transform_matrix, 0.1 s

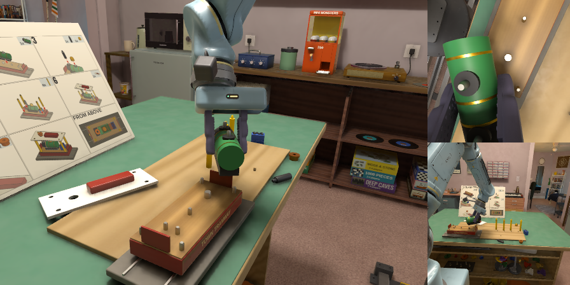R 513 -40 123, -27 42 -87, 84 54 0, 36. Camera 326 352 295, 40 -84 -36, -89 -45 4
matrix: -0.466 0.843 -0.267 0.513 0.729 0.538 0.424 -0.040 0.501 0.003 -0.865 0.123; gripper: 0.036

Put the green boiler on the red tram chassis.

matrix: -0.276 0.948 -0.157 0.518 0.820 0.318 0.476 -0.025 0.501 0.003 -0.865 0.125; gripper: 0.026
